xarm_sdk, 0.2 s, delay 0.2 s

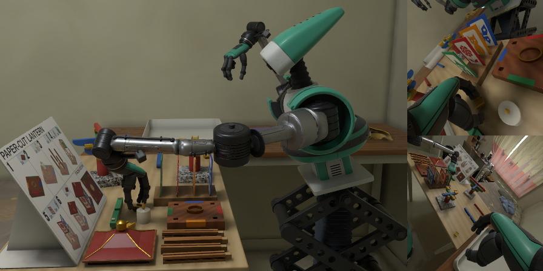R 297 -367 333, 0 0 -100, 87 50 1, 40, tips 15 19 124, 24 74 125, 7 74 125, -10 40 66, -21 39 60. L 610 257 32, -1 -1 -100, 45 89 -1, 37, tips 15 -21 124, 24 -73 125, 6 -72 125, -10 -40 66, -21 -39 59. Base. Camera 392 1473 498, 2 -98 -22, -100 -2 0
right.set_servo_cartesian([297.0, -366.6, 332.9, 179.7, -0.1, 119.9])
right.set_gripper_position(358)
right.move_thumb(14.7, 18.8, 124.4)
right.move_index(23.6, 74.3, 125.4)
right.move_middle(6.6, 74.2, 124.8)
right.move_ring(-9.7, 40.0, 65.8)
right.move_little(-21.0, 38.6, 59.8)
left.set_servo_cartesian([609.8, 256.7, 31.7, -179.3, 0.0, 153.3])
left.set_gripper_position(328)
left.move_thumb(15.0, -20.6, 124.1)
left.move_index(23.5, -72.9, 125.2)
left.move_middle(5.8, -72.5, 125.0)
left.move_ring(-9.6, -40.4, 66.2)
left.move_little(-20.9, -38.7, 59.4)
base.move(0.0, 0.0, 0.0)

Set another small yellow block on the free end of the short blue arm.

right.set_servo_cartesian([296.9, -366.6, 333.0, 179.7, -0.1, 119.9])
right.set_gripper_position(360)
right.move_thumb(14.5, 18.9, 124.4)
right.move_index(23.6, 74.6, 125.4)
right.move_ring(-9.8, 40.0, 65.6)
right.move_little(-20.7, 38.6, 59.9)
left.set_servo_cartesian([607.9, 251.6, 36.8, -179.3, 0.0, 153.3])
left.set_gripper_position(330)
left.move_thumb(15.1, -20.5, 124.1)
left.move_index(23.6, -72.0, 125.3)
left.move_middle(5.8, -72.4, 125.0)
left.move_ring(-10.5, -40.5, 66.3)
left.move_little(-20.6, -38.7, 59.5)
base.move(0.1, 0.0, 0.0)
